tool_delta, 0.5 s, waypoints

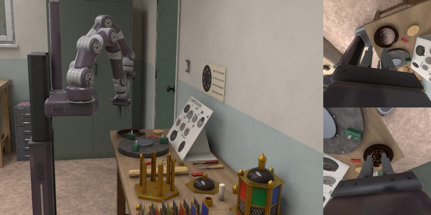R -217 493 1980, 6 98 20, -95 0 30, 27. L -220 375 2189, -6 98 -18, 96 0 -29, 27. Base. Camera 1470, 1 22 98, 100 -3 0

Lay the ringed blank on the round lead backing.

R507493530500500501500 L537541583 B500500500
